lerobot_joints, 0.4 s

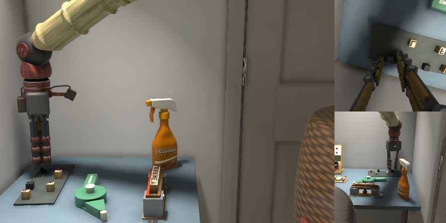R joints 33 54 37 28 2 60 -42, 698 -429 44, 2 1 -100, -14 99 1, 30. Torso joints 127. Base. Camera 542 492 381, -18 -95 -24, -98 19 -1
{"j1.pos": 33.2, "j2.pos": 54.1, "j3.pos": 37.5, "j4.pos": 27.6, "j5.pos": 1.6, "j6.pos": 59.7, "j7.pos": -42.0, "grip.pos": 23, "t1.pos": 126.6, "forward.pos": 0.0, "left.pos": 0.0, "turn_left.pos": 0.0}

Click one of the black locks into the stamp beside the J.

{"j1.pos": 33.2, "j2.pos": 54.8, "j3.pos": 37.5, "j4.pos": 27.4, "j5.pos": 1.6, "j6.pos": 59.0, "j7.pos": -41.9, "grip.pos": 23, "t1.pos": 126.6, "forward.pos": 0.0, "left.pos": 0.0, "turn_left.pos": 0.0}
